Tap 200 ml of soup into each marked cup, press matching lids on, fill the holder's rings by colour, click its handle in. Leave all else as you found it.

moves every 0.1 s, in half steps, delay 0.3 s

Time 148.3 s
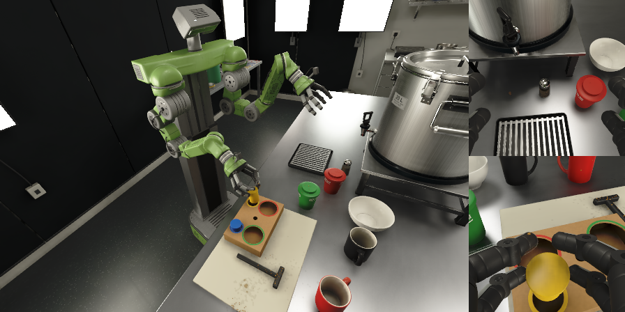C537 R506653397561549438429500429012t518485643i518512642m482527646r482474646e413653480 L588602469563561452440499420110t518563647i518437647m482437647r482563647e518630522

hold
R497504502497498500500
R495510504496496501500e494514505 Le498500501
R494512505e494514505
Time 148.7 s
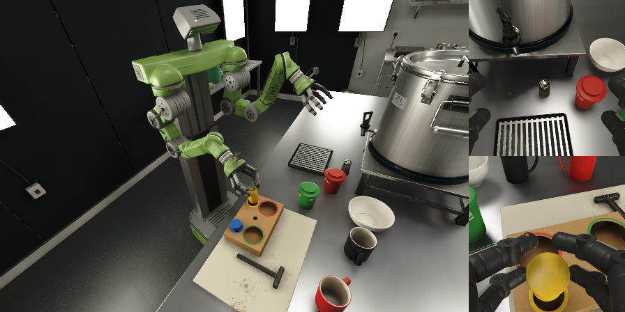C537 R506653397561550438429500429012t518485643i518512642m482527646r482474646e413653480 L588602469563561452440499420110t518563647i518437647m482437647r482563647e518630522

R494512505e494512505 Le498500501
R494514505
R494514505501500502500
R498514501506500508500
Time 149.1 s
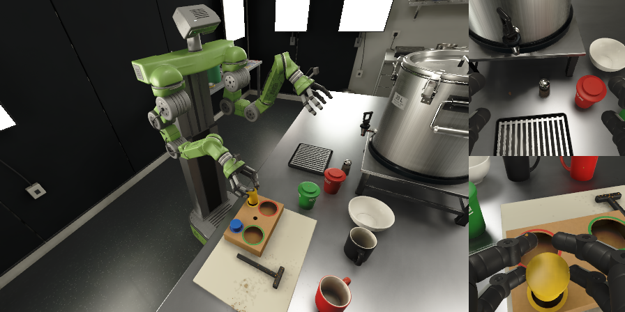C537 R505655398562549439430498428012t518485643i518512642m482527646r482474646e411655481 L588602469563561452440499420110t518563647i518437647m482437647r482563647e518630522

R506514495512500513500
R510522490515500514500
R508526491514500512500
R505528496
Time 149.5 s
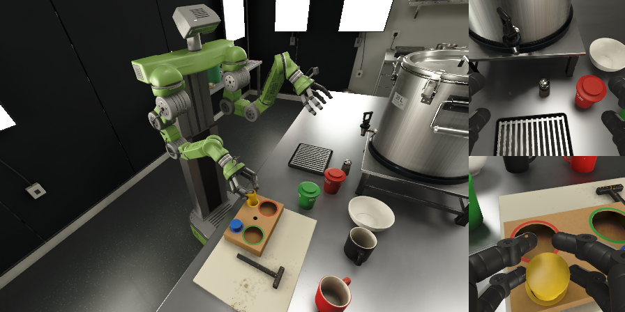C537 R505659398559555441431498428012t518485643i518512642m482527646r482474646e413655480 L588602469563561452440499420110t518563647i518437647m482437647r482563647e518630522

R500524500
R497514502500500500500
R497504502
hold
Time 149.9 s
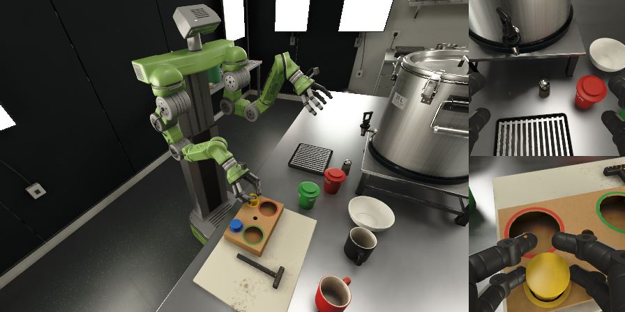C537 R507665396556561444431498428012t518485643i518512642m482527646r482474646e416655477 L588602469563561452440499420110t518563647i518437647m482437647r482563647e518630523

hold
hold
hold
Rt500498501i500502501m500487496r500513497
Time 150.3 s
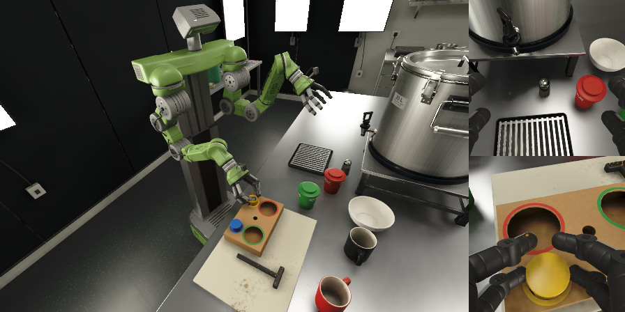C537 R507666397556561444431498428012t518485643i518512642m482527646r482474646e416655477 L588602469563561452440499420110t518563647i518437647m482437647r482563647e518630522

Rt500489503i500512503m500497499r500502499
Rt500479503i500523504m500509500r500490500
Rt500478502i500525503m500513500r500486500
Rm500514501r500486501
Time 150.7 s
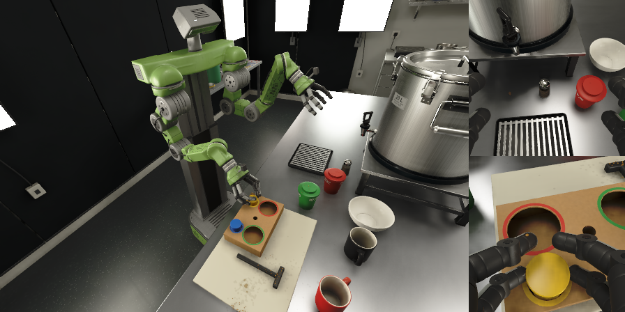C537 R507666397556561444431498428017t518482644i518515643m482527646r482474646e416655477 L588602469563561452440499420110t518563647i518437647m482437647r482563647e518630523

Rm500508500r500492500
Rm500502500r500498500
hold
hold
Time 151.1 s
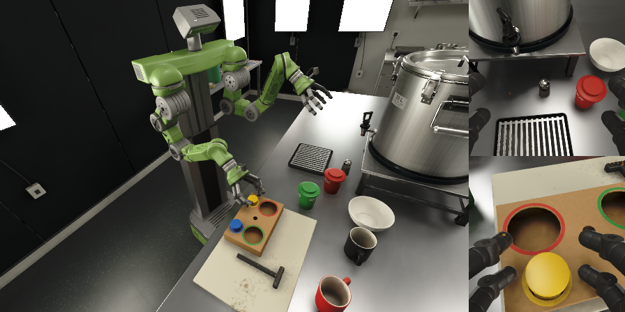C537 R507666397556561444431498428062t518460646i518539646m482540647r482460647e416655477 L588602469563561452440499420110t518563647i518437647m482437647r482563647e518630522

hold
R496482505t500494500i500506500m500505500r500495500
R498464511t500489500i500512500m500511500r500489500
R514448519500498500500t500484500i500516500m500516500r500484500
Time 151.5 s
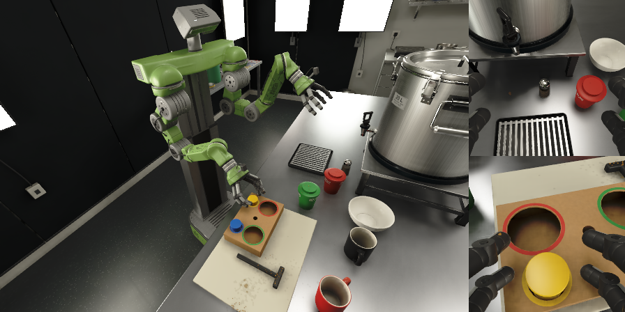C537 R507666397556561444431498428064t518460646i518540646m482540647r482460646e416655477 L588602469563561452440499420110t518563647i518437647m482437647r482563647e518630522

R536440526500494500500t500486500i500514500m500515500r500485500
R560444528500492500500i500509500
R577452530500492500500
R588466532502490499500
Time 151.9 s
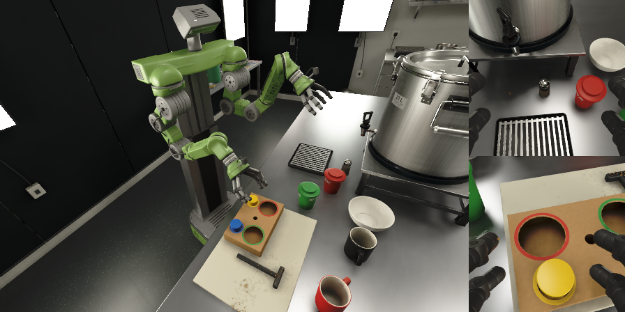C537 R510656400557561446432498427094t518444646i518554647m482555647r482445647e419653474 L588602469563561452440499420110t518563647i518437647m482437647r482563647e518630522

R592480534502488499500
R592490534500488500500
R592496537500490500500
R593500536502490499500
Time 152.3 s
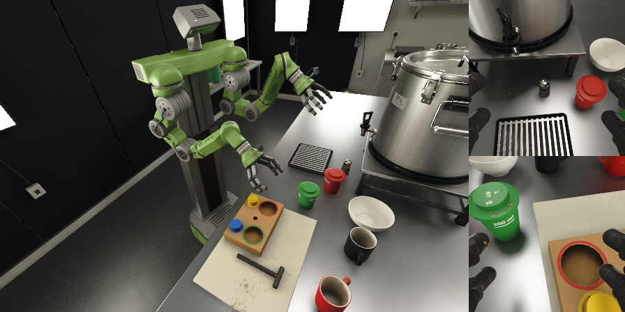C537 R529649407561562450437498422102t518441646i518558647m482559647r482441647e432650467 L588602469563561453440500420110t518563647i518437647m482437647r482563647e518630522

R593500536500488497500
R593500536500488497500
R593502536502488499500
R592504534502488499500
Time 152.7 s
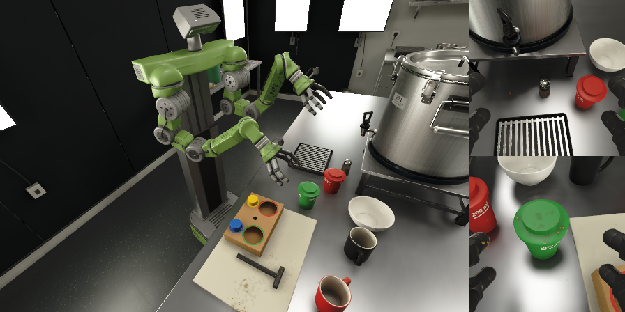C537 R550648414564562455443499418102t518441646i518558647m482559647r482441647e446647464 L588602469563561453440499420110t518563647i518437647m482437647r482563647e518630523

R591504532500488497500
R584506530500490497500
R575506527502490499500
R554506520500492500500
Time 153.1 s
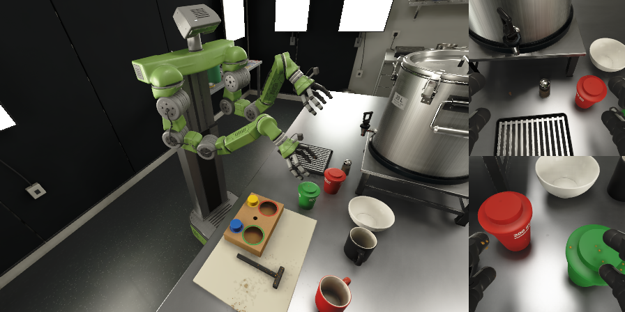C537 R570649422568562460450499413102t518441646i518558647m482559647r482441647e460643462 L588602469563561453440499420110t518563647i518437647m482437647r482563647e518630523

R535504514499494498500
R515504507
hold
hold
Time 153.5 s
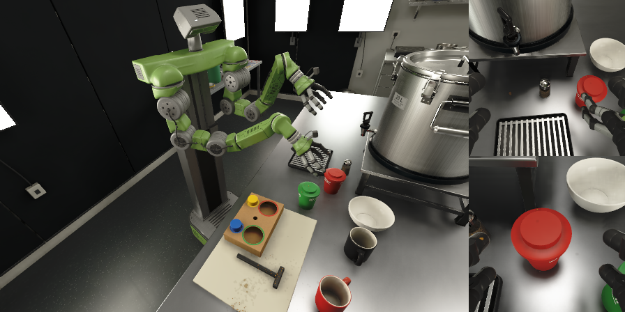C537 R584650427570562464455499411102t518441646i518558647m482559647r482441647e469640462 L588602469563561452440499420110t518563647i518437647m482437647r482563647e518630523

hold
hold
hold
R496498498
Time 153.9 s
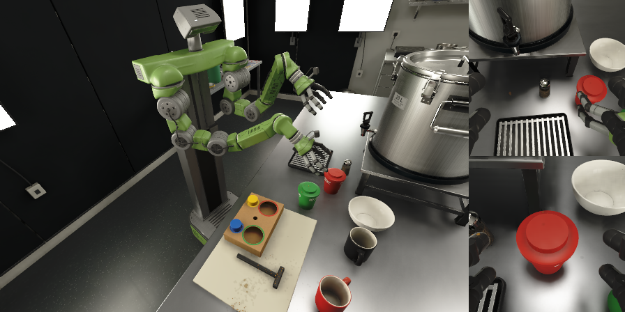C537 R584651427570562464455499411102t518441646i518558647m482559647r482441647e469640462 L588602469563561452440499420110t518563647i518437647m482437647r482563647e518630523

R496498498
hold
hold
R505512496
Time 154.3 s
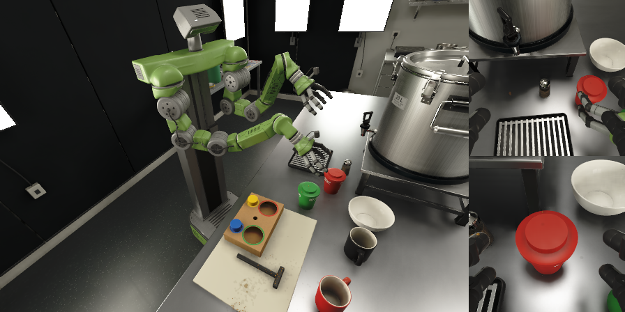C537 R584651427570562464455500411102t518441646i518558647m482559647r482441647e469640462 L588602469563561452440499420110t518563647i518437647m482437647r482563647e518630523

R511526492
R517540490
R522548489
R522550489502500499500
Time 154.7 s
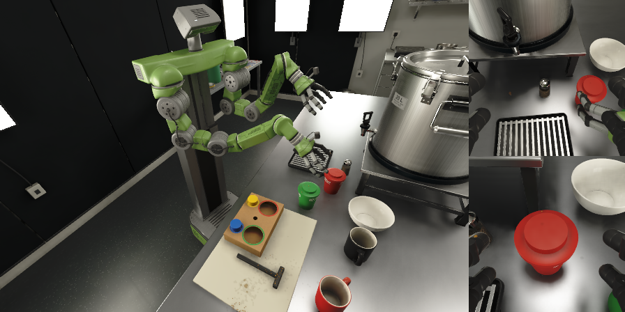C537 R586654426570562464455500411102t518441646i518558647m482559647r482441647e470640462 L588602469563561452440499420110t518563647i518437647m482437647r482563647e518630523

R520546490
R518540491
R514534492
R510526493
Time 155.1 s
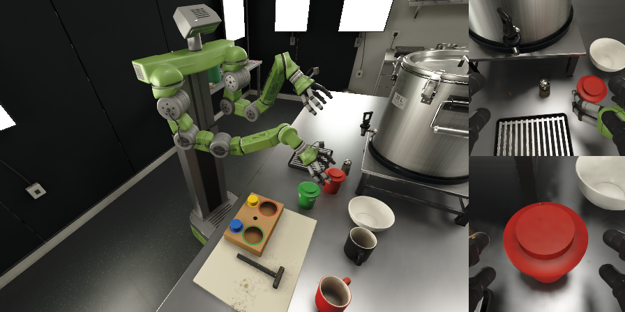C537 R591664423570562465455500411102t518441646i518558647m482559647r482441647e473642460 L588602469563561452440499420110t518563647i518437647m482437647r482563647e518630523

R506518495
R502510499
hold
R497498500
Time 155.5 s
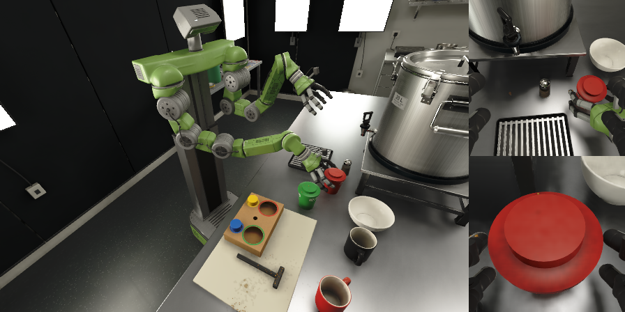C537 R594671422570562465455500411102t518441646i518558647m482559647r482441647e475642460 L588602469563561452440499420110t518563647i518437647m482437647r482563647e518630523

hold
hold
hold
Rt500509500i500494500m500495500r500506500
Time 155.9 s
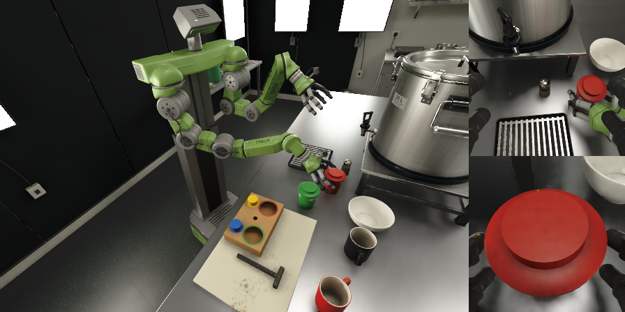C537 R594671422570562465455500411102t518441646i518558647m482559647r482441647e475642460 L588602469563561452440499420110t518563647i518437647m482437647r482563647e517630523

Rt500515500i500489500m500489500r500511500
Ri500488500m500488500r500512500
Rt500507500i500488500m500488500r500512500
Ri500488500m500488500r500512500
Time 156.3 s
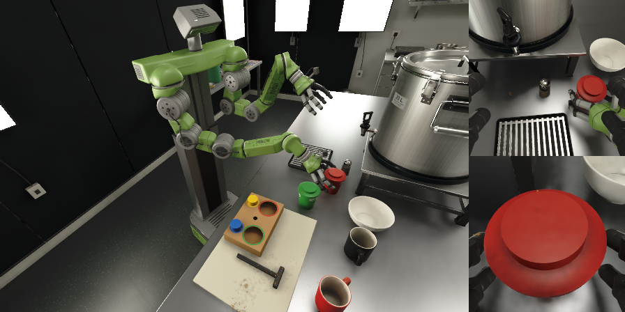C537 R594671422570562465455500411089t518449646i518554647m482555647r482446647e475642460 L588602469563561452440499420110t518563647i518437647m482437647r482563647e518630523

Rt500502500i500488500m500488500r500512500
Rt500497500i500499500m500494500r500506500
Rt500500501i500493499m500495499r500505499
Rt500507500i500485498m500489498r500511498
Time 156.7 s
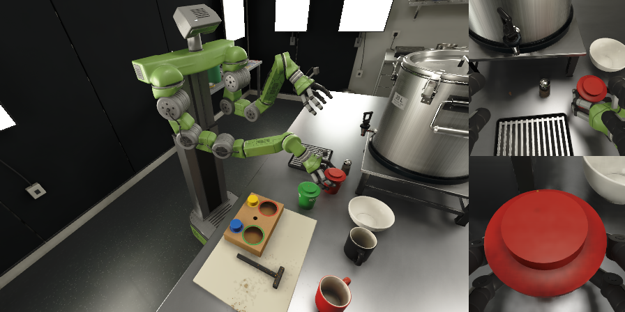C537 R594671422570562465455500411072t518454646i518542647m482540647r482460647e475642460 L588602469563561452440499420110t518563647i518437647m482437647r482563647e518630523

Rt500513499i500479497m500484497r500517497
Rt500512499
hold
R496488501t500509500i500480497
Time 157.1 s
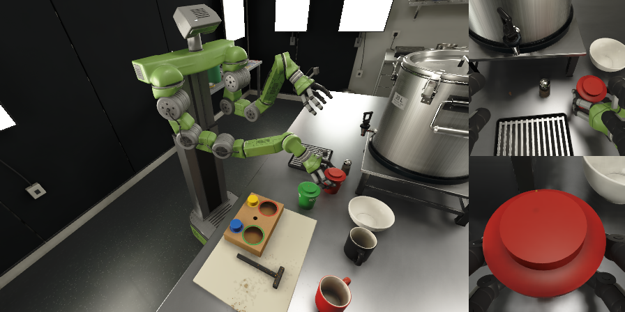C537 R594671422570562465455500411070t518455647i518541646m482535646r482462646e475642460 L588602469563561452440499420110t518563647i518437647m482437647r482563647e518630523

R494472499
R488450497
R477430492499502498500
R463418487500504500500e488492497
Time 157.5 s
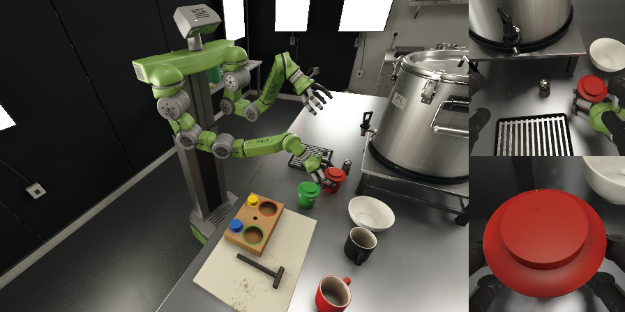C537 R594669422570562465455500411070t518456647i518541646m482535646r482463646e475642460 L588602469563561452440499420110t518563647i518437647m482437647r482563647e518630523

R453412483500504500500
R442416478500504500500
R431422474500506500500
R422438468500508500500
